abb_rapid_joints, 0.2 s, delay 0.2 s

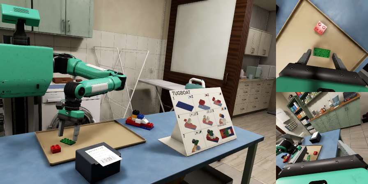R joints 40 65 -38 136 35 -43 -116, 569 -210 227, 83 48 -27, 39 -86 -33, 110. L joints 78 35 -85 100 -100 80 1, 598 99 35, 8 -16 -98, -90 -44 0, 75. Torso joints 590. Base. Camera 1438 -189 431, -77 61 -20, 61 79 8
T_ROB_R: MoveAbsJ [40.0,65.2,-38.2,135.7,35.4,-43.4,-115.9], vmax, fine, tool0;
T_ROB_R: g_MoveTo 110.0;
T_ROB_L: MoveAbsJ [78.5,34.7,-84.9,100.2,-100.0,79.5,1.5], vmax, fine, tool0;
T_ROB_L: g_MoveTo 74.6;
Set_torso [590.2];
Set_base [0.0,0.0,0.0];

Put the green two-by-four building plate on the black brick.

T_ROB_L: MoveAbsJ [77.2,34.6,-85.6,99.9,-101.6,78.1,1.1], vmax, fine, tool0;
Set_base [-0.1,0.0,0.0];
